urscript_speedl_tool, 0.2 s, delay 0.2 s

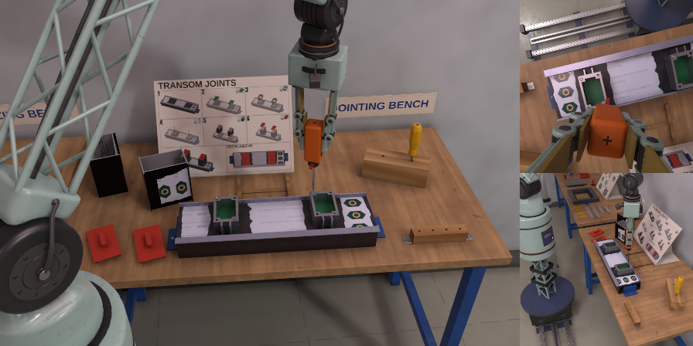R 116 719 1058, 0 100 0, -95 0 31, 41. Base. Camera 993, -2 61 79, 100 3 0

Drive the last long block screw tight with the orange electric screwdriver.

speedl(in_tool([0.001, -0.001, 0.017, 0.00, 0.00, 0.00]), a=5)
rq_move(209)
set_base([0.000, 0.000, 0.00])
